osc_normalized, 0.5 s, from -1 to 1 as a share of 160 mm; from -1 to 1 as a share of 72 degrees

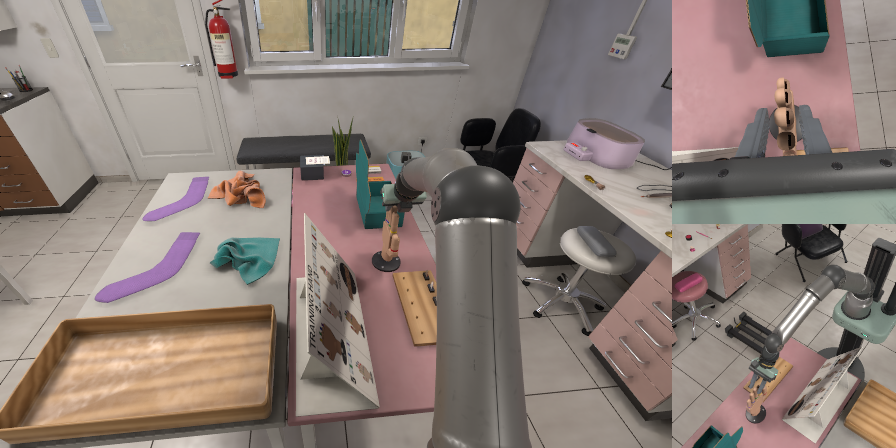R 786 -105 245, 58 0 -81, 1 -100 0, 31. Camera 19 142 794, 78 -7 -62, -9 -100 0

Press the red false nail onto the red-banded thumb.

[-0.191, -0.309, 0.000, 0.004, 0.052, -0.001, 0.44]
